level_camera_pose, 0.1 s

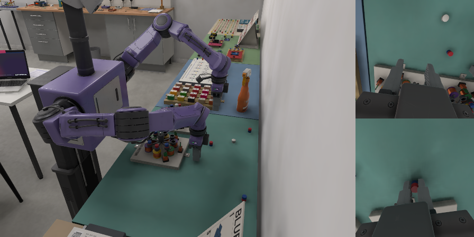R 74 710 836, 0 100 0, -27 0 -96, 15. L 178 586 1055, 0 100 0, -27 0 -96, 44. Base. Camera 732, 0 53 85, 100 1 0
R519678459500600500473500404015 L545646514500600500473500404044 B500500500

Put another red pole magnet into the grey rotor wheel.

R519677459501600500473500404000 L545647514500600500473500404044
